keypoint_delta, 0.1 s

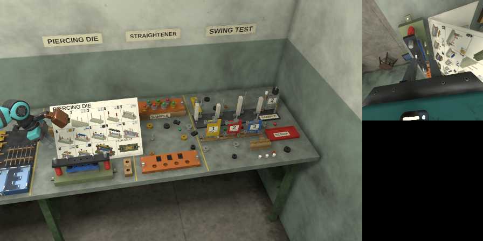R -547 1091 1046, 41 91 6, -16 0 99, 29. Base. Camera 1300, 2 67 75, 100 -3 0

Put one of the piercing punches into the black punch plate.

R454467539482507499486507489 B500500500
